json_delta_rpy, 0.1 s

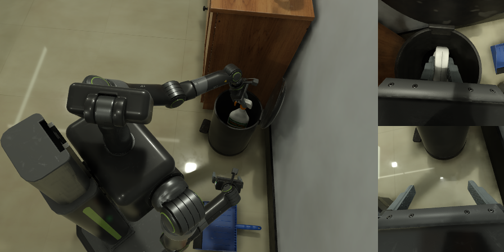R 430 -165 259, 47 45 -76, 65 -75 -4, 110. L 708 23 412, 22 -42 -88, -89 -47 -1, 24. Camera -46 -358 1649, 33 33 -89, 76 -65 4

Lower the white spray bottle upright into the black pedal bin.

{"left": {"position": {"x": 0.2, "y": -0.3, "z": -6.2}, "grip": 0.00}}
